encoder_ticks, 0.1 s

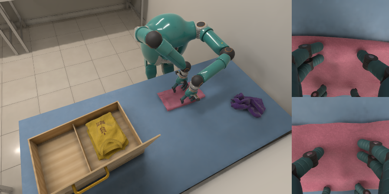R joints 147 36 -123 111 -67 45 163, 427 -8 27, 4 2 -100, -21 98 1, 56, tips 0 -37 145, 12 36 147, -12 36 147. L joints 117 38 -87 81 -80 81 -12, 535 15 28, -5 0 -100, 19 -98 -1, 56, tips 0 37 146, 12 -36 146, -12 -36 146. Torso joints 385. Base. Camera 1116 -490 1030, -55 18 -82, 23 97 5
3726,2456,651,3308,1290,2559,3901,56,0,-37,145,12,36,147,-12,36,147,3382,2480,1059,2970,1136,2969,1914,56,0,37,146,12,-36,146,-12,-36,146,385,0,0,2048

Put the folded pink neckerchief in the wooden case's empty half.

3721,2451,647,3306,1284,2553,3905,55,0,-37,145,12,36,147,-12,36,147,3376,2479,1057,2969,1132,2964,1914,56,0,37,146,12,-36,146,-12,-36,146,385,0,0,2048
